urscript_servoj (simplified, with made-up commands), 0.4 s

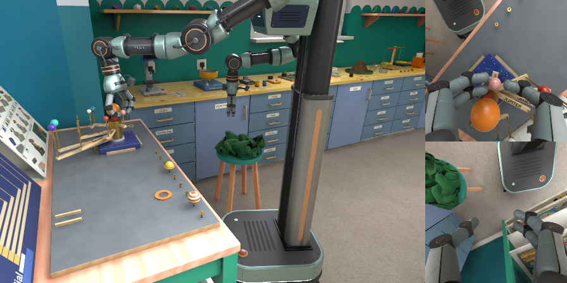R joints -46 4 130 1 -84 -80, 175 -255 46, 0 -3 -100, 13 99 -3, 60, tips 0 -39 146, 12 38 146, -12 38 146. L joints 52 -13 36 -10 -97 -106, 609 114 145, -15 6 -99, 45 90 -1, 22, tips 0 20 130, 12 -19 131, -12 -20 131. Torso joints 798. Base. Camera 345 1145 477, -5 -92 -39, -100 5 1
right: servoj([-0.7995, 0.0638, 2.2704, 0.0099, -1.4676, -1.3987])
right: rq_move(135)
right: set_thumb([0.000, -0.039, 0.146])
right: set_index([0.012, 0.038, 0.146])
right: set_middle([-0.012, 0.038, 0.146])
left: servoj([0.9023, -0.2351, 0.6226, -0.1813, -1.6930, -1.8441])
left: rq_move(211)
left: set_thumb([0.000, 0.020, 0.130])
left: set_index([0.012, -0.019, 0.131])
left: set_middle([-0.012, -0.020, 0.131])
set_torso([0.798])
set_base([0.000, 0.000, 0.0000])

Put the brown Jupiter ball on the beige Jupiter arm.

right: rq_move(134)
left: servoj([0.8711, -0.2425, 0.7445, -0.1930, -1.7715, -1.8601])
left: rq_move(213)
left: set_thumb([0.000, 0.020, 0.129])
left: set_index([0.012, -0.018, 0.131])
left: set_middle([-0.012, -0.018, 0.130])
